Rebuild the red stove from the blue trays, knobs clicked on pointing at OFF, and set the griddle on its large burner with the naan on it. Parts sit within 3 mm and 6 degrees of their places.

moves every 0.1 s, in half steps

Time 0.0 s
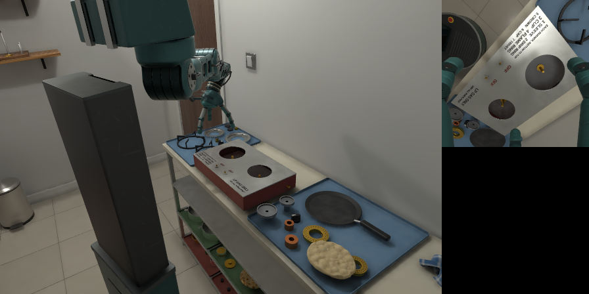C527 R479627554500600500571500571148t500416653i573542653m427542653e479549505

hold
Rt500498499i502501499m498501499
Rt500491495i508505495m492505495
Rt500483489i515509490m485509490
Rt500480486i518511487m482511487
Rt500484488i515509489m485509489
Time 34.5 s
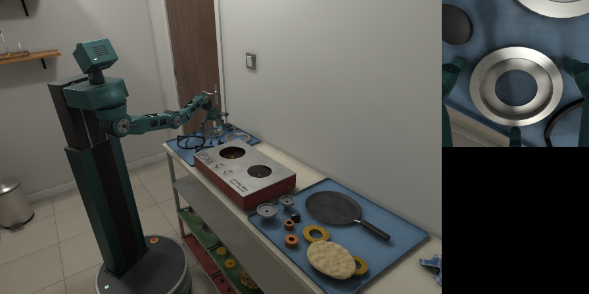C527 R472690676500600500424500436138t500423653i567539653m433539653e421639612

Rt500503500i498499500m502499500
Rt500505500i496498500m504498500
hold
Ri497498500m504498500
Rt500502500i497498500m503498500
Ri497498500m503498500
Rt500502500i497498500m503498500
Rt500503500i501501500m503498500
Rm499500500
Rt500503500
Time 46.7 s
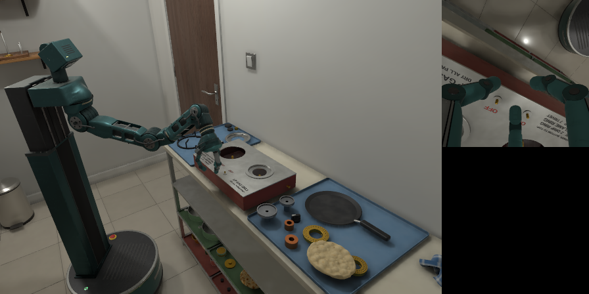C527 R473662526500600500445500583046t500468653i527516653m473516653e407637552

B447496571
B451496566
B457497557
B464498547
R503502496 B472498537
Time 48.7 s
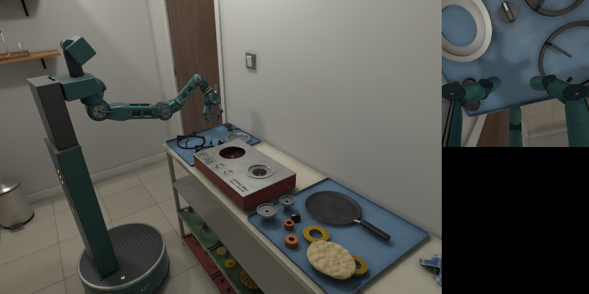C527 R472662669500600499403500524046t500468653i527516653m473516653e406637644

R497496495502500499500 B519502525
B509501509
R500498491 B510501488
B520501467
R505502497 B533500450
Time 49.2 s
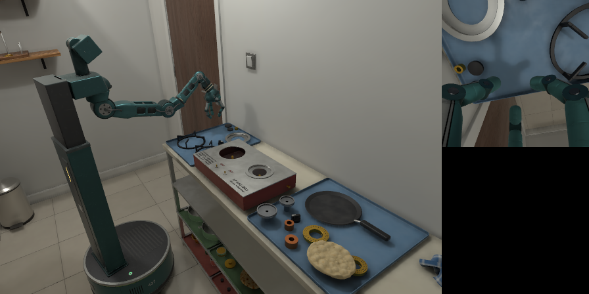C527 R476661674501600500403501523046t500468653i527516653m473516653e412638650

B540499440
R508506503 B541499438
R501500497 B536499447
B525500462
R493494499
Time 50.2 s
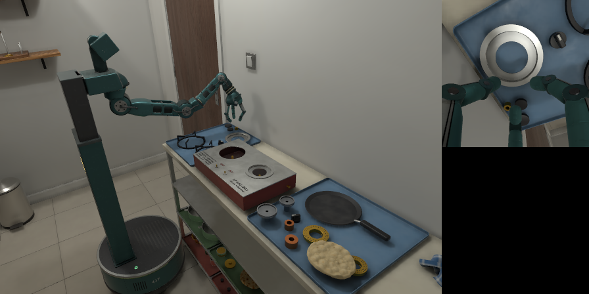C527 R505662656500600500409500541046t500468653i527516653m473516653e436637643

hold
hold
hold
hold
hold
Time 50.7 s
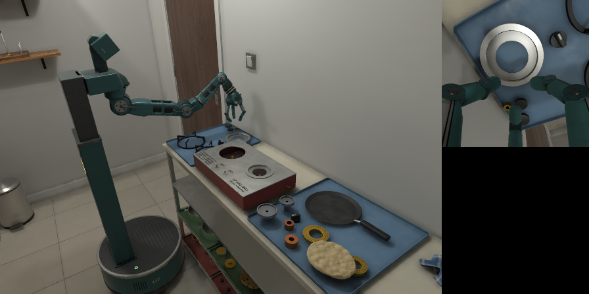C527 R505662656500600500409500541046t500468653i527516653m473516653e436637644

R499508512500504500500t500497500i502501500m498501500
R495516525502510499500
R489528546503520496500t500498500m498501500
R486538563503528496500
R484546575503532496500
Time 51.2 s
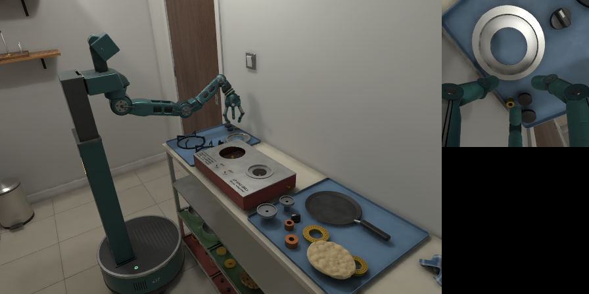C527 R504667665502600502415500553051t500466653i529517653m471517653e434638649

R481548579503534496500
R478548578503534496500
R479544571504532496500
R484534553503524496500
R489520532501516497500
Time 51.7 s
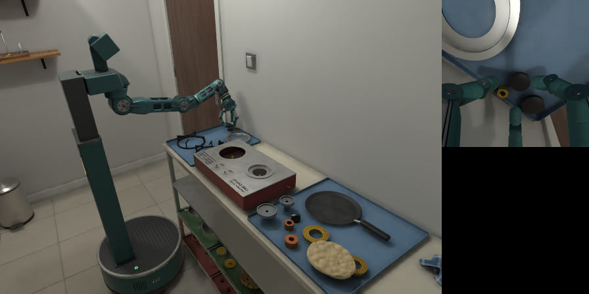C527 R499679683505600503433501574051t500466653i529517653m471517653e429634660

R495508516
hold
hold
hold
R502506499
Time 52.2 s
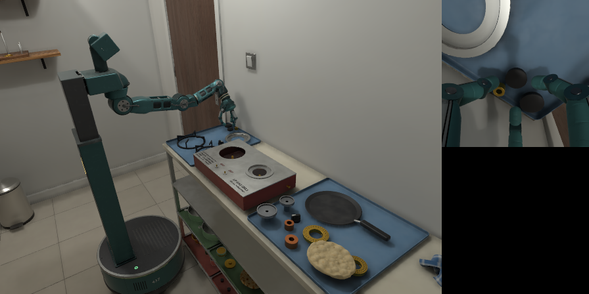C527 R498680685506600503436502576051t500466653i529517653m471517653e428633661

R502514499
R501524497
R501532497
R500534500
R500532500
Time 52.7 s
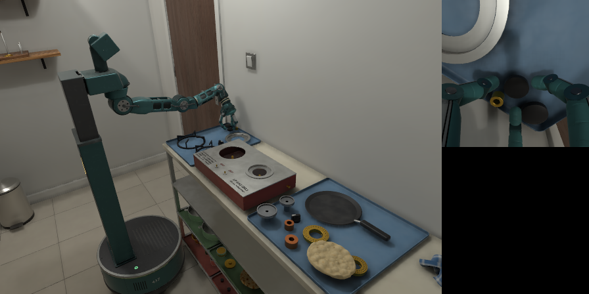C527 R498687685506600503436501576051t500466653i529517653m471517653e428635661

R500524500
R499514498
R500506500
hold
hold
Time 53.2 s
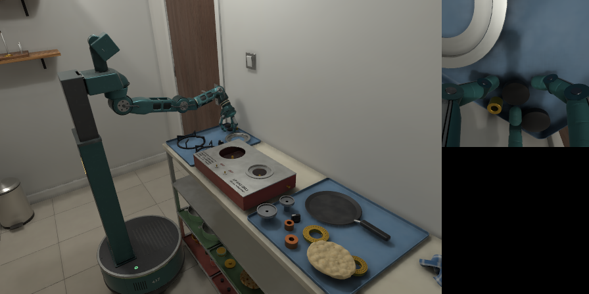C527 R498690685506600503436501576051t500466653i529517653m471517653e428636660

Rt500503500i497498500m503498500
Rt500505500i495497500m505497500
Rt500505500
Rt500505500i495497500m505497500
Rt500505500i495497500m505497500
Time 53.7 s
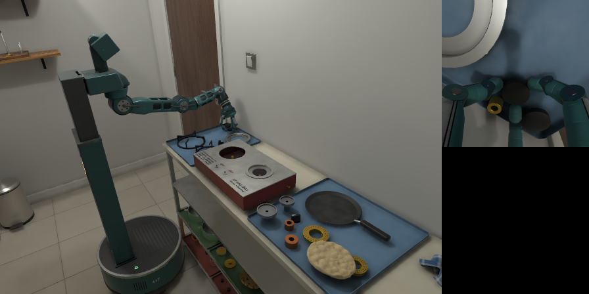C527 R498690685506600503436501576038t500472653i524514653m476514653e428636660

Rt500505500i495497500m505497500
Rt500505500i498499500m505497500
Rt500504499i495497498m505497498
Rt500508496i488493494m511494494
Rt500513494i482490491m516491491
Ri482490491m516491492
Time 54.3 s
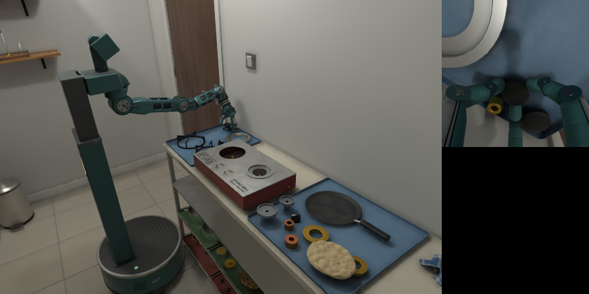C527 R498690685506600503436501576033t500475652i522513653m479512652e428636660

hold
hold
R499494498
R496490497
R488486495
R479486488
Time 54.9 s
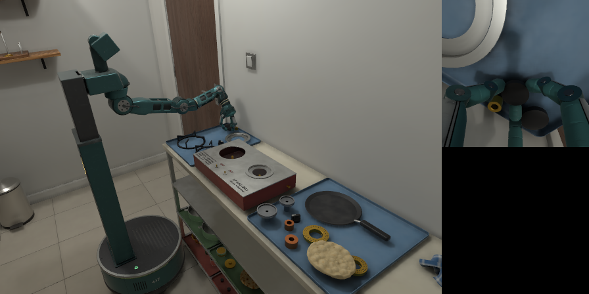C527 R497688684506600503436502576032t500475652i522512652m479512652e427639660

R467490483
R461494479
R461500479501500502500
R464504482
R476510487
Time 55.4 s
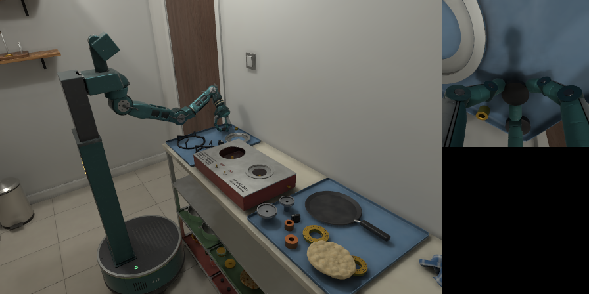C527 R488687679506600504436501577032t500475652i522512652m479512652e422654657

R486512494500500500500
R494512496
R497508499
hold
Rt500510496i487492494m512493495
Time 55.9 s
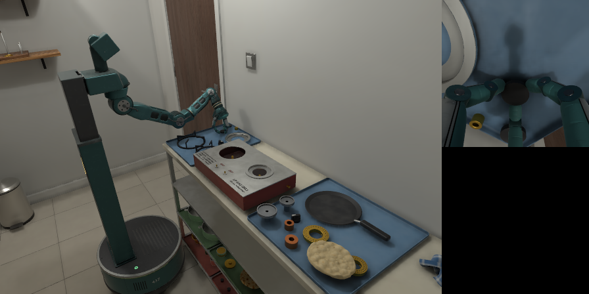C527 R486690678506600504436501577032t500475652i522512652m479512652e420657656

R500500500t500503499i496497499m504498499
Rt500499500i501500500m499500500
Rt500499500
Rt500498500i501501500m499501500
Rt500498500i502501500m498501500
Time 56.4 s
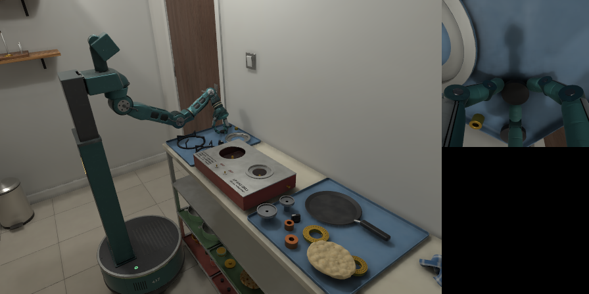C527 R486690678506600504436501577037t500473653i523514653m478513653e420657656

Rt500496500i503502500m497502500
Rt500497500
Rm498501500
hold
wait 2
R500492500
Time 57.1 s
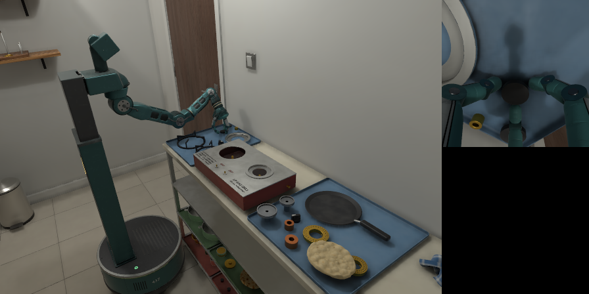C527 R486690678506600504436501577044t500469653i526515653m474515653e420657656

R500484500
R503468501m499500500
R506458504500496500500t500503500i497498500m503498500
R520458508499488498500t500502499i497498499m503499499
R531470513500482496500t500507498i491495497m508495497
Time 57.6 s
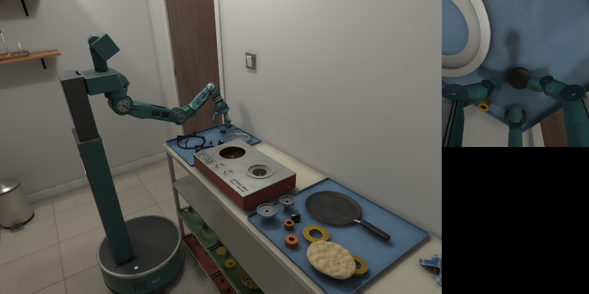C527 R489681680507600504431502573038t500472652i524514652m477514652e423653657

R545484518499474494500t500504500i497498500m502499500
R554496522501470493500t500504499i495497498m504497498
R555504522501468493500t500499501i501501501m499501501
R550504520501472493500t500502499i497498499m502499499
R537504515501478493500t500506498i492496497m507496497
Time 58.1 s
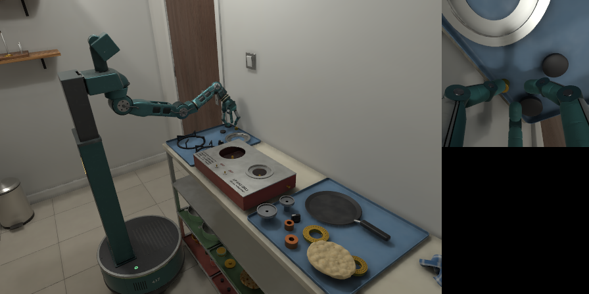C527 R502681685510599506415506553029t500476651i519511651m480511651e427644658

R523502511502486495500t500501500i499500500m501500500
R512502505t500497502i504502502m497502502
Rt500496502
hold
R500500500
hold
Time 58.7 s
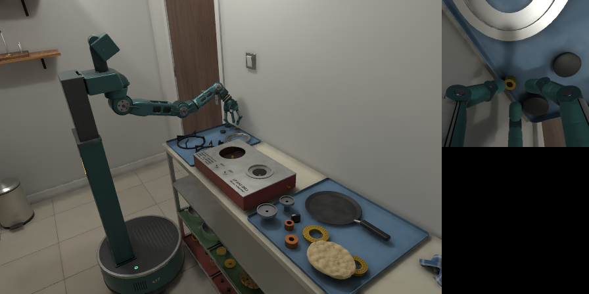C527 R504681686512599507413507549032t500475652i521512652m479512652e428642657

hold
R504506503
R505512506500502500500
R508520507500504500500
R507526505500506500500
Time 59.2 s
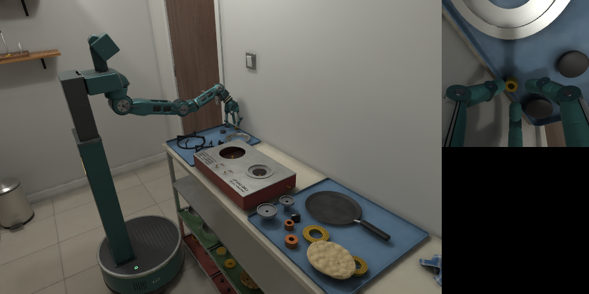C527 R505684687512599507414507551032t500475652i521512652m479512652e428640658

R504528503
R501526502
R500520500
R500514500
R500508500
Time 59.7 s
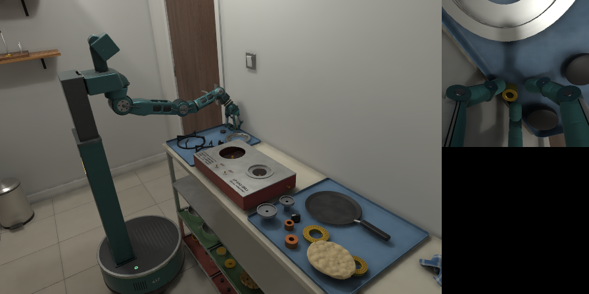C527 R506689687512599507415507552031t500475652i521512652m479512652e428640658

hold
hold
Rt500503500i498499500m501499501
Rt500505500i496497500m503498501
Rt500505500
Rt500505500i495497500m504497500
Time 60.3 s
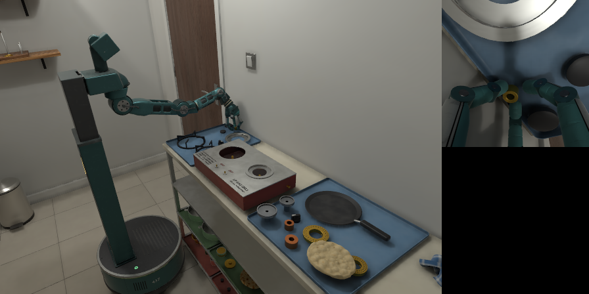C527 R506690687512599507415507552024t500480653i517510653m482511653e428640658

Rt500501500i495497500m505497500
Ri495497500m501500500
Rt500499499i495497500m500500499
Ri495497500
Ri495497499
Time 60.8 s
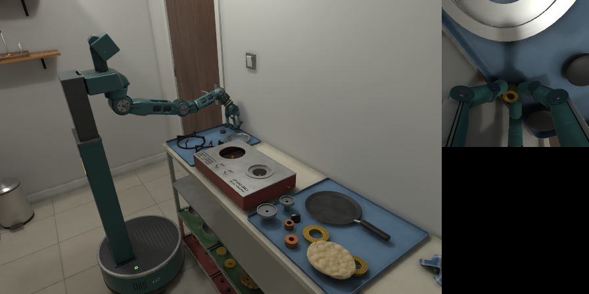C527 R506690687512599507415507552019t500479652i510506653m482510653e428640658

Ri495497500
Ri495497500
hold
Rt500503499i495497497m506497498
Rt500506498i493496494m509495496
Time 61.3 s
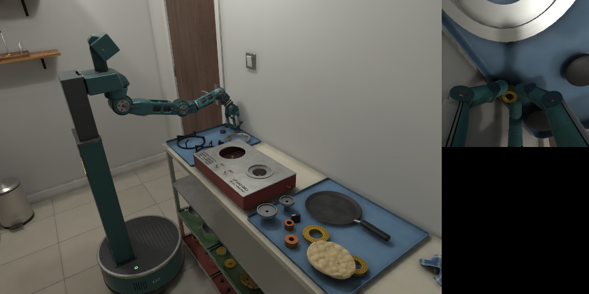C527 R506690687512599507415507552015t500480652i506504653m483510652e428640658

hold
Rt500506498i492496495m508495496
Rt500507497i491495494m510494495
Rt500508497
hold
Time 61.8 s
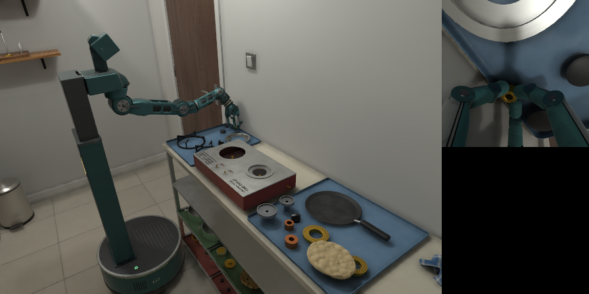C527 R506690687512599507415507552013t500481652i506503651m484509652e428640658

hold
R494498496
R487496493
R484498490
R484496490
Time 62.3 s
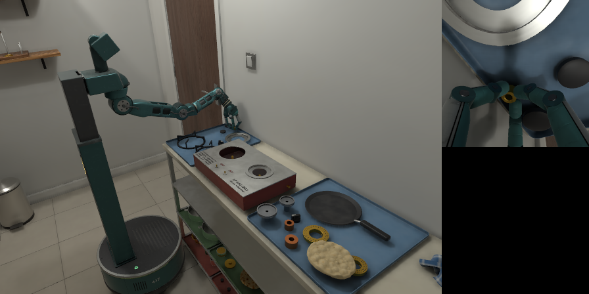C527 R503689686512599507415507552012t500481652i505503651m484509652e426645657

R488498495
hold
Ri493496496m511494495
hold
R500498500
R501490497
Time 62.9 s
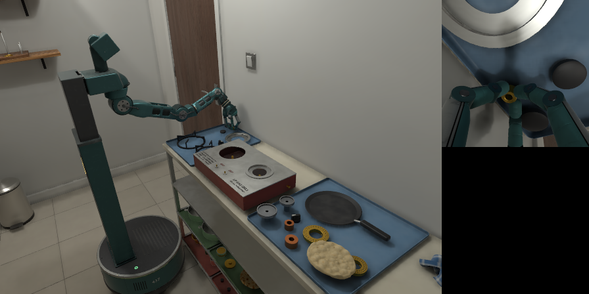C527 R502689686512599507415507552012t500481652i505503651m484509652e426647657

R499482494
R499472476500506500500
R497466453500510500500
R494464425500516500500
R493466405500520500500
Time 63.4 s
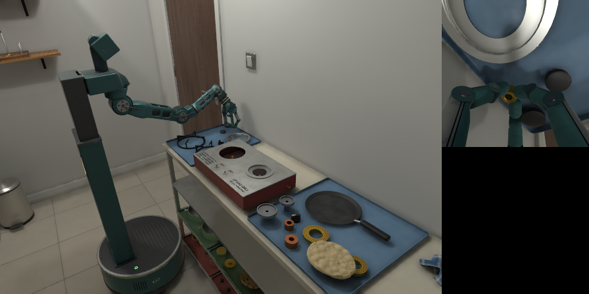C527 R502682676513599506419507558012t500481652i505503651m484509652e426650653

R492470394500524500500t500509495i492495495m513493493
R492470394498526501500t500511495i490494494m515492492
R491470393499526503500t500512494i489493493m516491491
R491470393501526502500
R493472392500526500500t500509496i492495496m514493493
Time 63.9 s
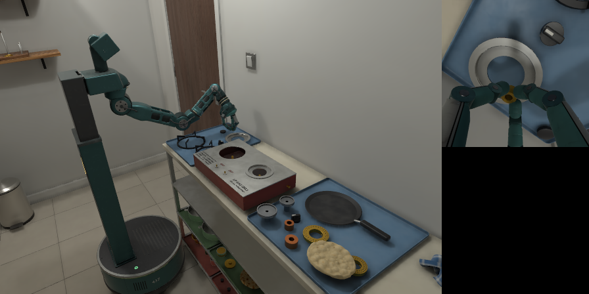C527 R500674648514599504434506575011t500482651i505503651m484509652e429655641

R493472392498526501500t500508497i494496497m512494494
R491470393498526501500t500508496
R492470394498528501500i494497496m512494494
R493472392500528500500t500508496m511494494
R493476392500528500500m512494494
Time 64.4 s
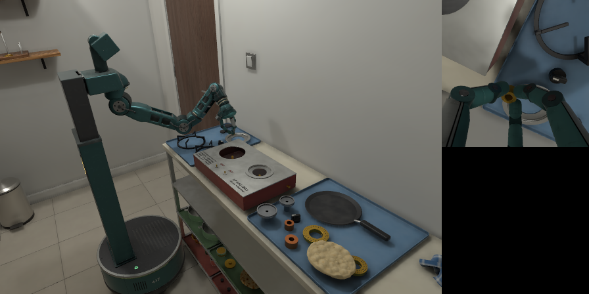C527 R498666619514599500455506589012t500481651i505503652m484509652e433654627

R492486390498530501500
R492492390498530501500
R492496390500528500500
R493498392500528500500
R492504399500526500500
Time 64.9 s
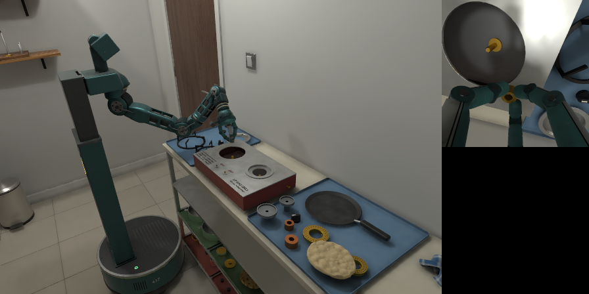C527 R496664590513599497480506598012t500481651i505503651m484509652e435652611

R494512411498524501500
R496524442498516501500
R497532468500508500500
R498530487
R499522498
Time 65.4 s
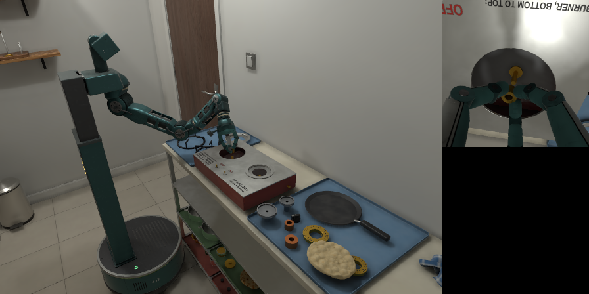C527 R495670575512599495492506600012t500481651i505503651m484509652e434653604

Rm512495494
R501502502m512495494
Rm512495494
Rm512495494
Rm512495494
R500500500m512495494
R500502500m512495494
R500506500m512495494
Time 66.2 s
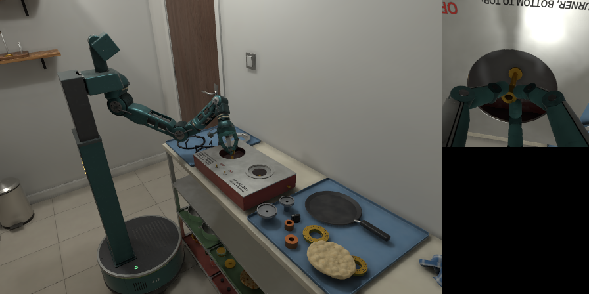C527 R495672576513599495492506599012t500481651i505503651m484509652e433654604

R500508500m512495494
R500510500m512495494
R499512503m512495494
R499516503m513495494
R500520500m513495494
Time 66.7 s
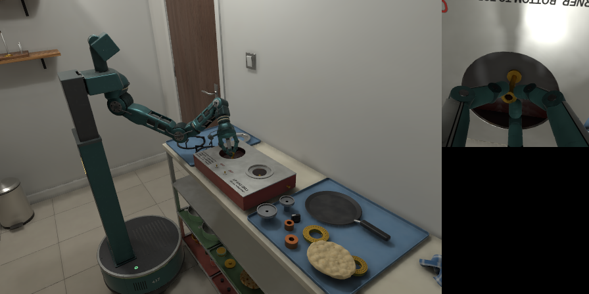C527 R495675576512599495492506599012t500481651i505503651m484509652e433656604

R500520500502502504500t500509496m513495494
R500520500503502505500m513495494
R502514499501500506500m513495494
R502510499501500506500m513495494
Rm513495494
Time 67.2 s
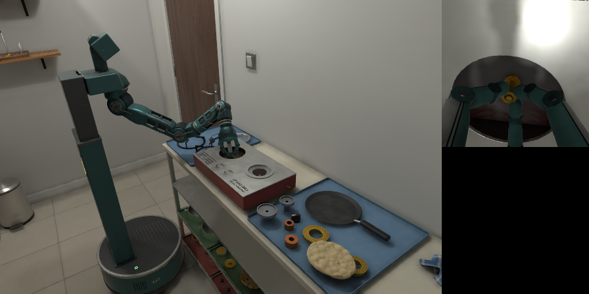C527 R495679576507600496492504600012t500481651i505503651m484509652e433655604

Rt500507497i495497497m510496495
Rt500502499i498499499m503499499
R500498500t500499500i501500500m499500500
R500494500t500499500i501501500
R500490500t500498500i502501500m499501500
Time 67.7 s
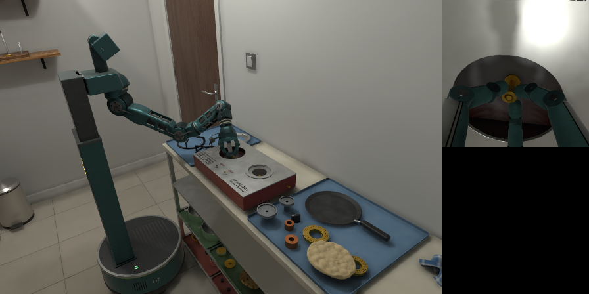C527 R495679576508600496493504600016t500480652i507504652m482510652e433655604

R500488500t500498500i502501500m498501500
R500486500t500494500i506504500m495503500
R500486500i512507500
R500488500t500497501i513507501m498501500
Rt500501501
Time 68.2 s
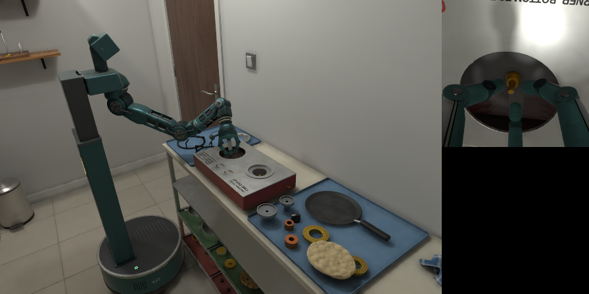C527 R495676576508600496493504600032t500474652i519511652m478513652e434653604

hold
Rt500501500
hold
R498498501
R498492501
R501484502
R503474505500498500500
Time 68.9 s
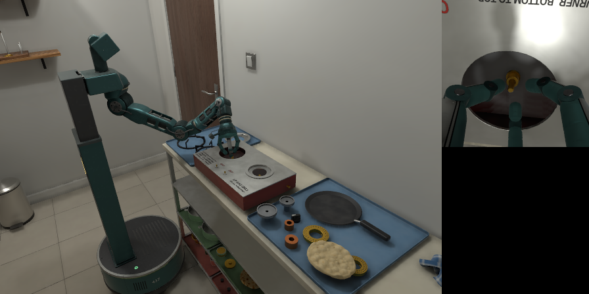C527 R495674576508600496493504600033t500475652i521512653m479512652e434652604

R504470512500496500500t500497500i503501500m497501500
R506470521500494500500t500492500i507504500m493504500
R507474528501494502500t500487500i512507500m488507500
R509480531501492502500t500484500i515508500m485508500
R509482531500492500500t500483500i516509500m484509500
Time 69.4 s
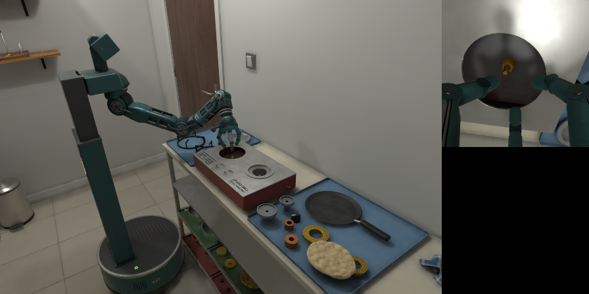C527 R497667581507600497487504599058t500462653i532519653m468519652e437648607

R509486531500492500500t500482500i516509500m484509500
R510488533501492502500t500482500i516509500m484509500
R510494533501492502500t500482500i516509500m484509500
R509498536501490502500t500483500i516509500m484509500
R509500536500490500500t500484500i516509499m484509500
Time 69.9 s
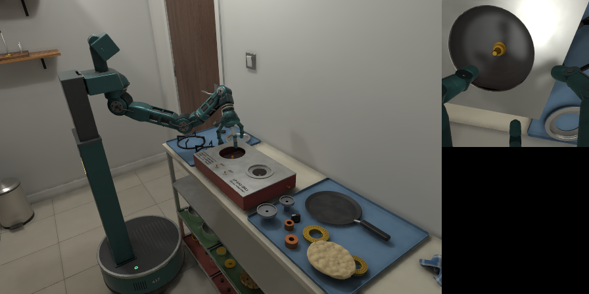C527 R499665590506600498480504598115t500434653i557533653m444533653e438646611

R509498536500492500500t500484500i516509499m484509500
R509500536501492502500t500482497i516509497m484509497
R509500536501490502500t500485496i512507496m488507496
R510502538501490502500t500490496m493504496
R509502536500492500500
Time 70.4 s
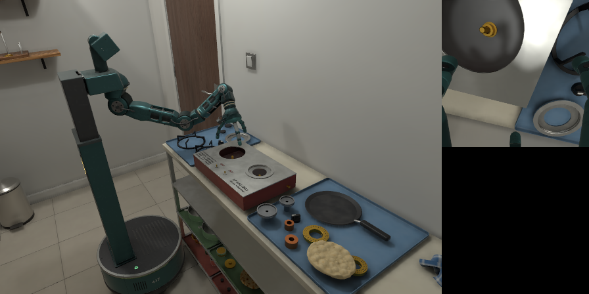C527 R502665600505600498471503596148t500409649i578545650m422545650e439644617

R507502537500492500500t500499499
R507502537501492502500t500501500
R507500537501492502500
R507500537500490500500
R507502537500490500500
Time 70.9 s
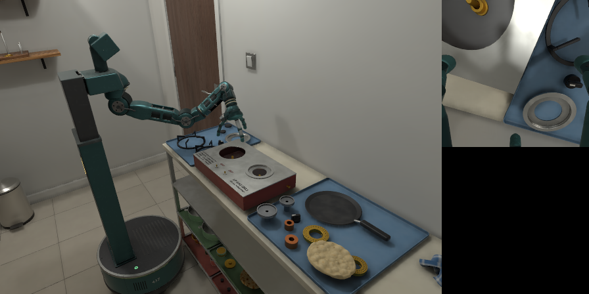C527 R504665610505600499464503593148t500409649i579545649m421546648e439643622

R507502537501492502500
R507502537501492502500
R507502537500492500500
R505502538500492500500
R504502536501492502500
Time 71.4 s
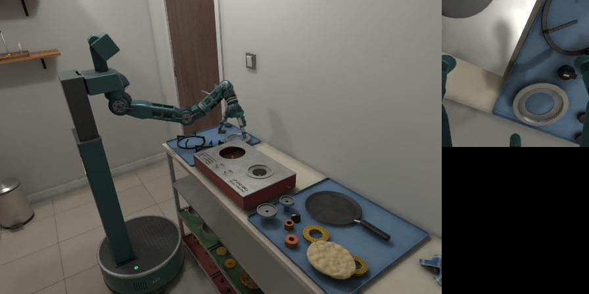C527 R505666619504600499457502590148t500409649i579545649m421546648e439641627

R504506536501490502500
R505508533500492500500
R505514533500492500500
R504514534500492500500
R504516534501492502500
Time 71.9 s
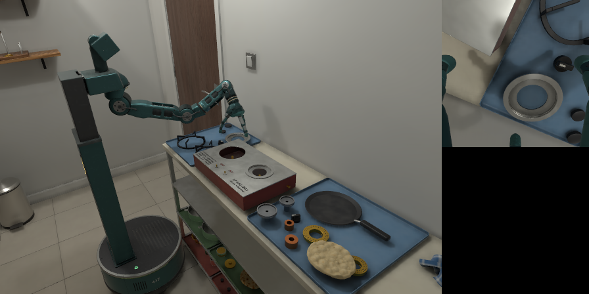C527 R506668629503600500450502587148t500409649i579545649m421546648e438640632

R504518534501492502500
R504516531500492500500
R503518532500494500500
R503516532500494500500
R504516534500492500500
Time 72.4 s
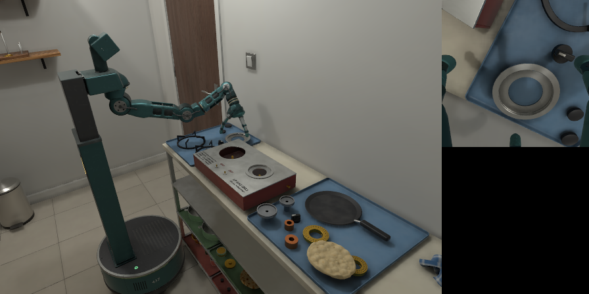C527 R507673637502600500444501583148t500409649i579545649m421546648e437640636

R503516532501492502500
R503518532501492502500
R503516532500492500500
R501516533500494500500
R503516532500494500500
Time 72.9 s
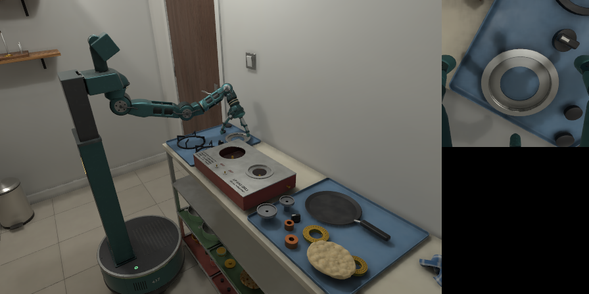C527 R508677646501600500439500579148t500409649i579545649m421546648e437639641

R502514530500494500500
R502510521500494500500
R501506515
R501504506
hold
